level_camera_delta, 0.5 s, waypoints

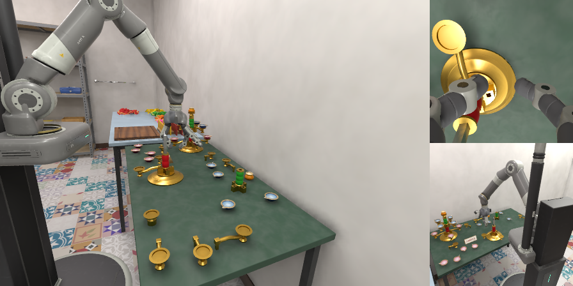R -184 311 1000, -2 100 1, 98 1 20, 30, tips 0 -27 176, 30 124 158, 0 26 178, -30 122 159. Base. Camera 455, 1 28 96, 100 -5 0

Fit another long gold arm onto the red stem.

R578498420499555495499t500500500i500501499m500499500r500504496
